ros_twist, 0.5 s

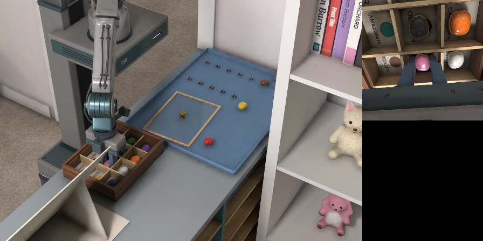R 423 -476 28, 0 0 -100, 100 2 0, 24. Base. Camera 1302 -1418 1291, -42 63 -65, 84 55 0

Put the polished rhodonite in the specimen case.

twist: {linear: {x: 0.000, y: 0.000, z: 0.000}, angular: {x: 0.00, y: 0.00, z: 0.00}}
gripper: {position: 0.039}
cmd_vel: {linear: {x: 0.000, y: 0.000}, angular: {z: 0.000}}
